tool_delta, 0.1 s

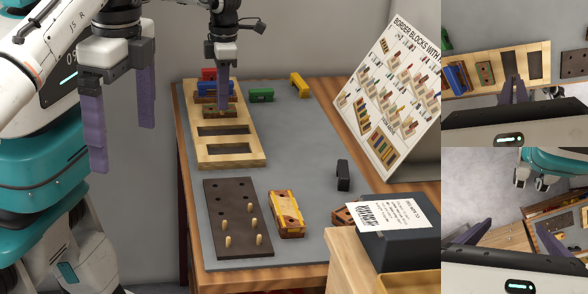R -132 437 769, 0 100 0, 36 0 93, 128. L 16 656 1345, 0 100 -1, 13 -1 -99, 9. Base. Camera 1591, 1 50 87, 100 -2 0

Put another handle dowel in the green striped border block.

R500500500500500500500 L493443501501500500491 B500500500
